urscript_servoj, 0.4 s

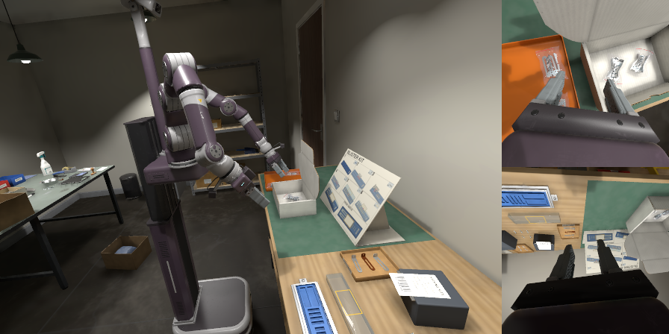R joints 61 17 34 107 -105 -38 37, 351 -440 275, 60 16 -79, -25 97 0, 44. L joints 7 16 95 40 94 18 58, 516 172 124, 51 -25 -82, -43 -90 0, 74. Torso joints 890. Base. Camera 332 -1122 618, 0 95 -32, 99 -3 -11
servoj([1.0702, 0.2928, 0.5936, 1.8665, -1.8324, -0.6683, 0.6371]) # right
rq_move(137) # right
servoj([0.1160, 0.2793, 1.6494, 0.7049, 1.6430, 0.3145, 1.0172]) # left
rq_move(55) # left
set_torso([0.890])
set_base([0.000, 0.000, 0.0000])

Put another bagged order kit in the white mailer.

servoj([1.0706, 0.2921, 0.5942, 1.8669, -1.8314, -0.6676, 0.6360]) # right
servoj([0.3141, 0.1815, 1.6988, 0.9068, 2.0876, 0.3780, 0.5362]) # left
set_base([0.000, 0.000, 0.0001])
